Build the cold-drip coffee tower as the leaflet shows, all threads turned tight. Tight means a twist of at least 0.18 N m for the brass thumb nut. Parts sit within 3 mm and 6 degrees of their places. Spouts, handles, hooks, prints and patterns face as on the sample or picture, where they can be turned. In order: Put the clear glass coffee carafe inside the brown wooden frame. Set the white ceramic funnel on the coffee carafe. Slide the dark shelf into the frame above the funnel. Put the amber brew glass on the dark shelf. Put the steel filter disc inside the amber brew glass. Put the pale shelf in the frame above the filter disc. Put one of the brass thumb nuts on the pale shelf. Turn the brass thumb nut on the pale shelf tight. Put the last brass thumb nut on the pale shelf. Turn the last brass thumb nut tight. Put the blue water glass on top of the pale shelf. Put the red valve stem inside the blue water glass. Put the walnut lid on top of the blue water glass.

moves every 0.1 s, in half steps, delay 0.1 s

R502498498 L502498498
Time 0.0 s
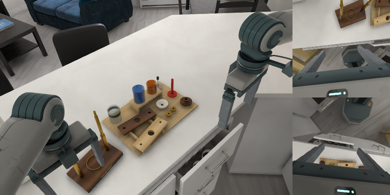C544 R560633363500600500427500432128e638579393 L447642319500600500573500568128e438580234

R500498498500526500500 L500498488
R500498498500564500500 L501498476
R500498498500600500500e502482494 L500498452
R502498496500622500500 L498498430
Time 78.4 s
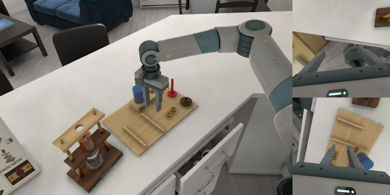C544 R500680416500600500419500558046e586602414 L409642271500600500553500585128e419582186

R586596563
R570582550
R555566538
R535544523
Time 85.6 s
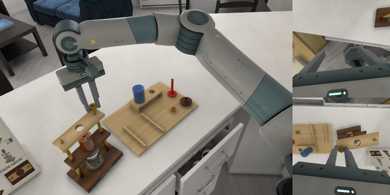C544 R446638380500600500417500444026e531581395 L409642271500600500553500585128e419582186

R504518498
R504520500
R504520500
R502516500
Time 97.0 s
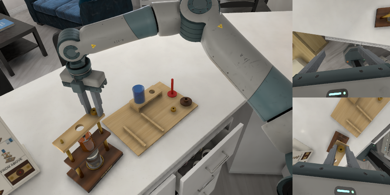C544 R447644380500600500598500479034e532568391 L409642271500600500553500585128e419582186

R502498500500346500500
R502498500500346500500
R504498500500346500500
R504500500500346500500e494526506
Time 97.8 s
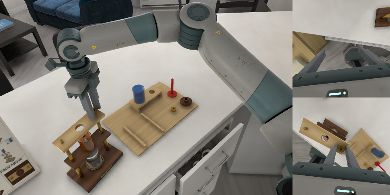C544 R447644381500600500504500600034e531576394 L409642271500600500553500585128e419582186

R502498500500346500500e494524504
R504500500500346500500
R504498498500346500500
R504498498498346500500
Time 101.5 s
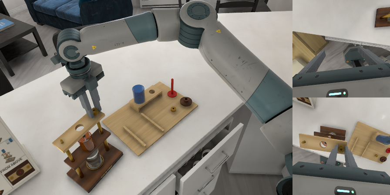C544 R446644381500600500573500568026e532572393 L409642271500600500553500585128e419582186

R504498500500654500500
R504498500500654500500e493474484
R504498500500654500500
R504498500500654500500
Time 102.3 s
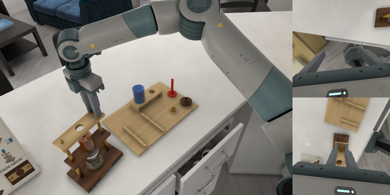C544 R446644381500600500571500429026e531565389 L408642271500600500553500585128e419582186

hold
hold
hold
R504498500500500500510
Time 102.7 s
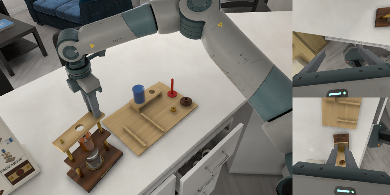C544 R446644381500600500566500425026e531565389 L408642271500600500553500585128e419582186

R504498500500500500508
hold
hold
R502498498500494500500
R502498498500456500500
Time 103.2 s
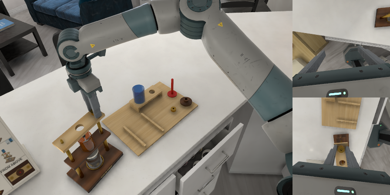C544 R447644381500600500566500425034e531565389 L409642271500600500553500585128e419582186

R502498498500414500500
R502498500500378500500
R504500500500360500500
R504500500500354500500e496530510
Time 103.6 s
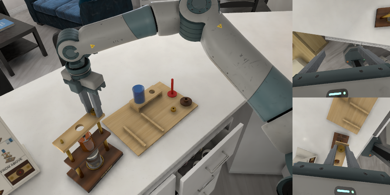C544 R447644381500600500595500468034e531568391 L409642271500600500553500585128e419582186

R504498500500350502500
R502498498500350502500
R502498498500350500500
R502498500500350500500
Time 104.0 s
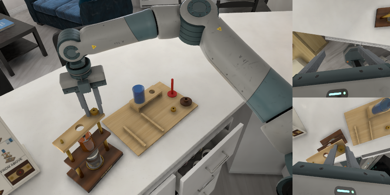C544 R447644380500600500589500545034e532572392 L409642271500600500553500585128e419582186

R504500500500350500500e492526506
R504498500500350500500
R504498498500350500500
R502498498500350500500
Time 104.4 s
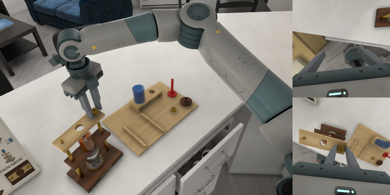C544 R447644381500600500539500592034e531575393 L409642271500600500553500585128e419582186

R502498500500350500500
R502498500500350500500e492524504
R502498500500350500500
R504498500500352500500
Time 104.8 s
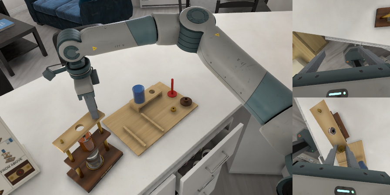C544 R447644381500600500462500592034e531578395 L409642271500600500553500585128e419582186

R504498498500352500500
R504500500500350500500e490516500
R502498498500350500500
R502498500500350500500
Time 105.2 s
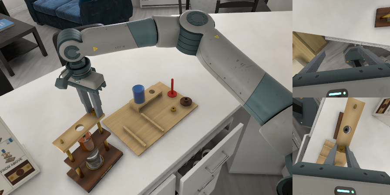C544 R447644381500600500407500537034e531581395 L409642271500600500553500585128e419582186

R502498498500350500500
R504498500500350500500
R504498500500350500500
R504498500500350500500
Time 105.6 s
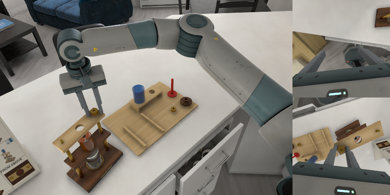C544 R447644381500600500413500451034e531584396 L409642271500600500553500585128e419582186

R502500500500358500500e490512498
R502500498500394500500
R502498498
hold
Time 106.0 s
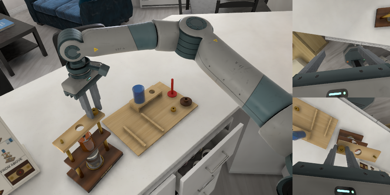C544 R447644381500600500458500409034e531586396 L409642271500600500553500585128e419582186

R504498498500490500482
hold
hold
hold
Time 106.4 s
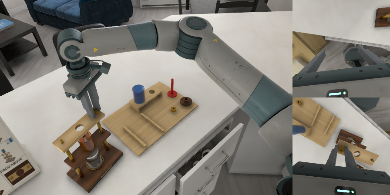C544 R447644381500600500462500407025e531586396 L409642271500600500553500585128e419582186

R504498500500508500500
R504498500500546500500
R504498500500592500500
R504498500500628500500
R504498500500646500500
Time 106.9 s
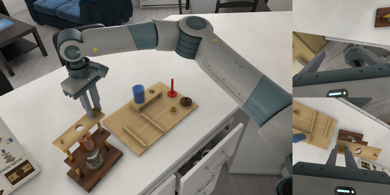C544 R447644380500600500432500427025e531585396 L409642271500600500553500585128e419582186

R504498500500652500500e492484492
R504498500500656500500
R504498500500656500500
R504498500500656500500
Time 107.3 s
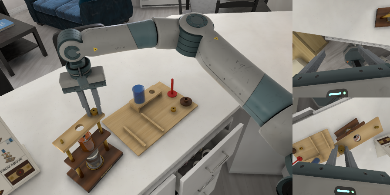C544 R446644380500600500400500499025e531582396 L409642271500600500553500585128e419582186

R504498500500656500500
R504498500500656500500e494484492
R504498500500656500500
R504498500500658500500
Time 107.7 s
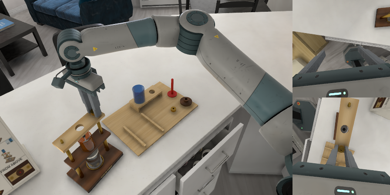C544 R446644380500600500425500566025e531581395 L408642271500600500553500585128e419582186

R504498500500658500500
R504498500500658500500e494482490
R504498500500656500500
R504498500500656500500
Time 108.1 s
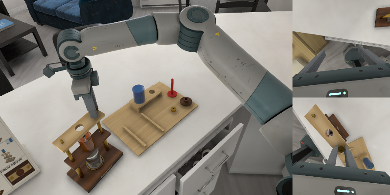C544 R446645381500600500508500600025e531577394 L409642271500600500553500585128e419582186

R504498500500656500500
R504498500500656500500e494478488
R504498500500656500500
R504498498500656500500
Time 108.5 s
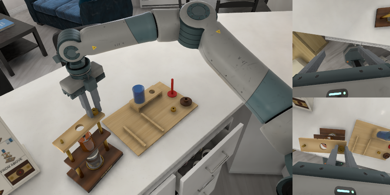C544 R446645381500600500579500561025e532573393 L409642271500600500553500585128e419582186

R504498498500656500500
R504498498500652500500
R504498498500630500500e492478486
R504498500500604500500
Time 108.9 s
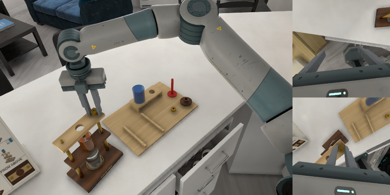C544 R446645381500600500599500486025e532569391 L409642271500600500553500585128e419582186

R504498500500582500500
R504498500500570500500
R504498500500550500500
hold
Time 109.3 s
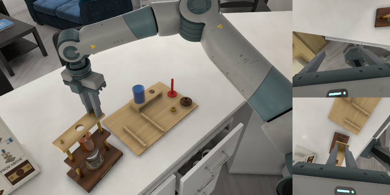C544 R446645380500600500586500450026e532567390 L409642271500600500553500585128e419582186

hold
R504498500500508500500
hold
hold
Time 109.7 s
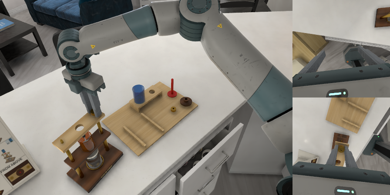C544 R446645381500600500584500446025e532567390 L408642271500600500553500585128e419582186

R504498500500504500515
hold
hold
hold
R502496498
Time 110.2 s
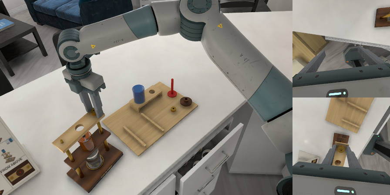C544 R447645381500600500583500445040e532567390 L409642271500600500553500585128e419582186

R506480502500498500500
R516460509500494500500
R543446527500482500500
R572446549500468500500
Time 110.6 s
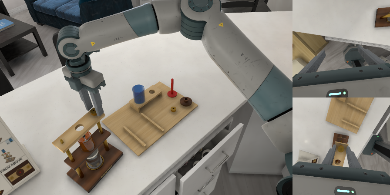C544 R448640382500600500585500447040e534565390 L408642271500600500553500585128e419582186

R598468567500456500500
R609496578500450500506
R615530582500448500500
R613556580500446500500e604546558
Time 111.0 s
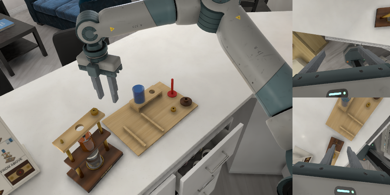C544 R463638393500600500595500469046e549566399 L409642271500600500553500585128e419582186

R611576578500448500500e602554554
R609586576500448500500e596558547
R608592574500450498500e593562541
R606598572500452498500e589568537
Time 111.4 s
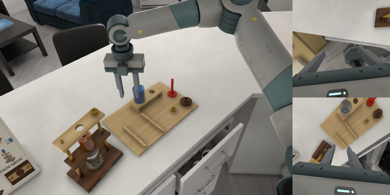C544 R478648404499600500600501493046e562572405 L409642271500600500553500585128e419582186

R604600570500452500500e585566531
R600602569500454500500
R600604569500454500500
R598606567500454500500
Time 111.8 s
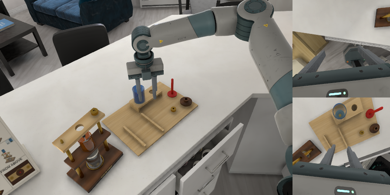C544 R495666416500600500598500521046e580585411 L409642271500600500553500585128e419582186

R598608567500454500500
R596608565502454500500
R594604563502456500500
R586600559502460500500e552544502
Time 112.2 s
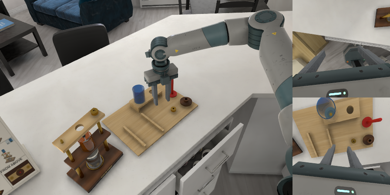C544 R510683427500600500590500545046e592595413 L409642271500600500553500585128e419582186

R572586549500466500500
R555568536500474500500
R535546521
R520528511502492500500
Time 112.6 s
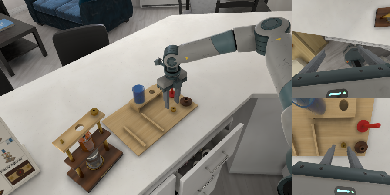C544 R519695434500600499581501558046e598599413 L409642271500600500553500585128e419582186

R510514504502496500500
hold
hold
hold
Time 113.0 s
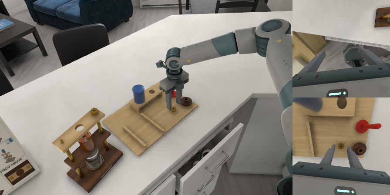C544 R521697435500600500580500560046e598600413 L409642271500600500553500585128e419582186

hold
hold
R500496496
hold
hold
R500496496
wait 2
R500514498
R500530498e486524504
R500540498e486530504
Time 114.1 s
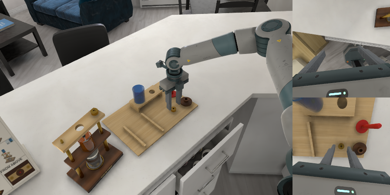C544 R520698434500600500580500560046e598601413 L409642271500600500553500585128e419582186

R500538498
R500526498
R500516498
hold
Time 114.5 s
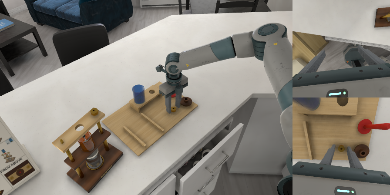C544 R520704435500600500580500560046e597604413 L409642271500600500553500585128e419582186

R502502496
hold
R502498496500500500470
hold
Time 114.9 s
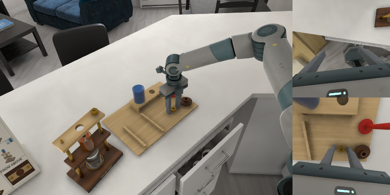C544 R520705434500600500580500560046e597605413 L409642271500600500553500585128e418582186

hold
hold
R500494498
R498478496500498500500
R492454492500494500500
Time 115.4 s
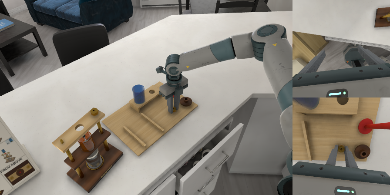C544 R520705434500600500580500560026e597605413 L409642271500600500553500585128e418582186

R477424477500486500500
R459400461500478500500
R442386446500470500500
R430382436500466500500e448452500
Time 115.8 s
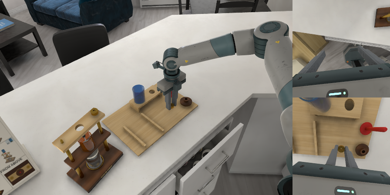C544 R515692430500600500574500567026e596601413 L409642271500600500553500585128e419582186

R424384429500464500500e440444498
R420386427500462500500e432442496
R419388423500460500500e424444493
R417390423500460500500
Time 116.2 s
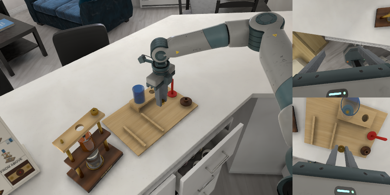C544 R503674420500600500560500580026e587592413 L409642271500600500553500585128e419583186

R417390421500460498500
R415392421500460500500
R413396419500458500500
R411398419500458500500
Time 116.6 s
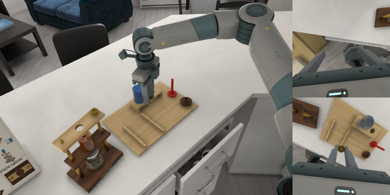C544 R490658408500600500541500591026e575584411 L409642271500600500553500585128e419582186

R409402417500458500500
R407406415500458500500e395448464
R403412411500458500500e391450458
R401420409500458500500e388452452
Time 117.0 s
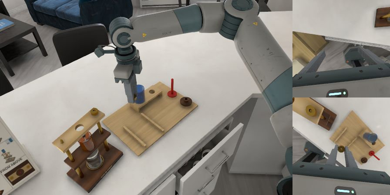C544 R475644395500600500519500598026e560576406 L409642271500600500553500585128e419582186

R397430404500458500500e384462446
R395442402498458500500e380468440
R391452400500458502500
R389466398500458502500
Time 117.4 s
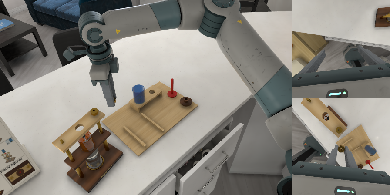C544 R461635383501600500500500600026e547571400 L409642271500600500553500585128e419582186

R387480398500458502500
R387494398500460500500
R387510398500464500500
R393522402500466502500
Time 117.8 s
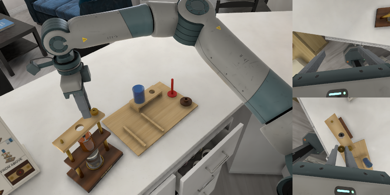C544 R441632365501600500475500597026e523569386 L409642271500600500553500585128e419582186

R409530417500472502500
R428528433500478502500
R450524452500484502500
R467518467
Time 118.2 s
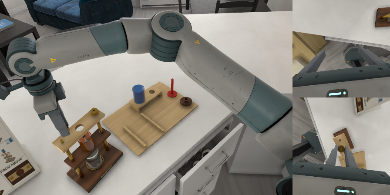C544 R428636354501600500463500593026e510573375 L408642270500600500553500585128e419582186

R483512481500494502500
hold
hold
hold
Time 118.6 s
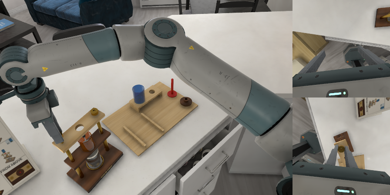C544 R425638351500600500460500592026e508574373 L408642270500600500553500585128e419582186

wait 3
R506498502
hold
hold
R506498502
hold
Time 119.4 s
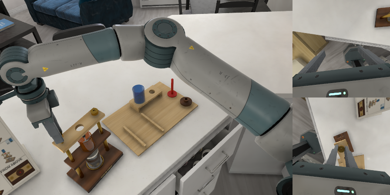C544 R425638352500600500460500592026e508575373 L408642270500600500553500585128e419582186

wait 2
R504502500
R504508500
R504514500
R504518502
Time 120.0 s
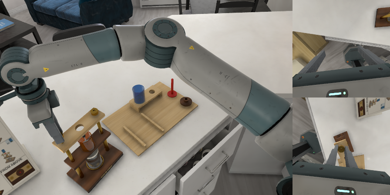C544 R425639352500600500460500592026e508575374 L408642270500600500553500585128e419582186

R504520502
R504520502
R504518500
R504514500
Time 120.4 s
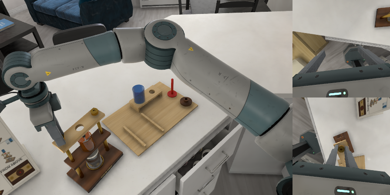C544 R425643352500600500460500592026e508577374 L408642270500600500553500585128e419582186

hold
R504502502
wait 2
R504502502500546500500e496494492
R504502502500592500500
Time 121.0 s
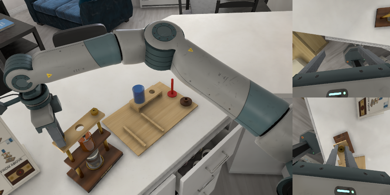C544 R425643352500600500460500592026e508577375 L408642270500600500553500585128e419582186

R504502500500632500500
R504502500500648500500
R504502500500654500500
R504502500500658500500
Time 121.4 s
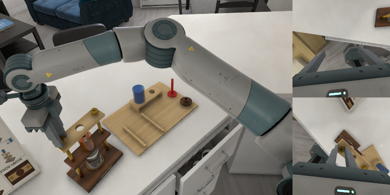C544 R425643352500600500524500597026e508574373 L409642270500600500553500585128e419582186

R504500500500658500500e497476484
R504500500500658500500
R504500500500658500500
R504500500500658500500
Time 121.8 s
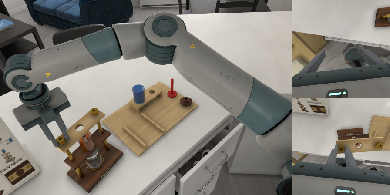C544 R425643352500600500583500556026e509570372 L409642271500600500553500585128e419582186

R504500500500658500500
R504500500500656500500
R504500500500656500500e493474474
R504500500500648500500
